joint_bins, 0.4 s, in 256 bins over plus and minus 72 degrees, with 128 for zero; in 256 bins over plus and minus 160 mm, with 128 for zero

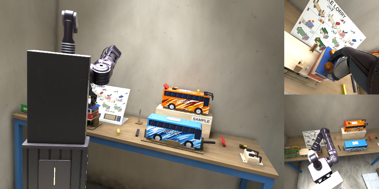R joints 114 15 -140 124 61 -71 149, 440 -92 949, -1 0 -100, 83 -56 -1, 29, tips 13 19 104, 20 60 105, 6 60 105, -8 34 50, -18 33 45. Torso joints 709. Base. Camera -1021 -190 1358, 96 -18 -20, -16 -98 11

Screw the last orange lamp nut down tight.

119 165 136 136 87 154 55 93 127 128 128 128 128 128 128 128 128 128 128 129 128 128 128 128 128 128 128
